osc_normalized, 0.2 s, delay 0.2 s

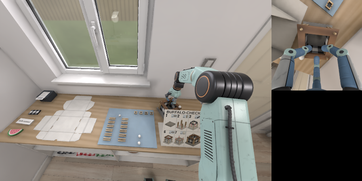R 583 -62 183, 1 0 -100, 100 4 1, 32, tips 0 -24 147, 21 12 146, -21 12 146. Base. Camera 54 215 790, 73 5 -69, 6 -100 0

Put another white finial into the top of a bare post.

[-0.027, 0.275, -0.062, 0.008, 0.003, 0.134, 0.54, 0.000, 0.000, 0.000, 0.000, 0.000, 0.000, 0.000, 0.000, 0.000, 0.000, 0.000, 0.000]
